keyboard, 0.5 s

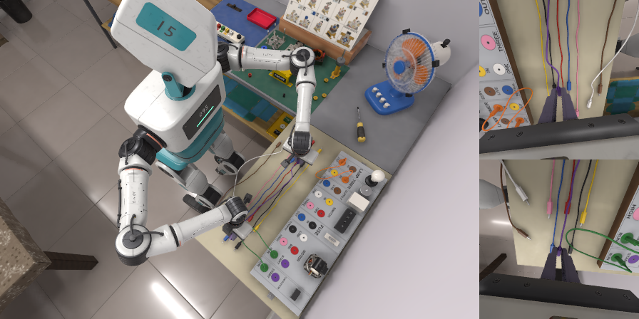R -91 1039 130, -13 98 -18, 75 -3 -66, 12. L 199 1032 442, 14 98 15, -80 2 59, 12. Base. Camera 1096, -5 91 40, 100 6 0

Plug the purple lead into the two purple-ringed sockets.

R> d25 r57 s21 i6 e3 l16 x12 L> a54 r50 s82 k15 j4 x12
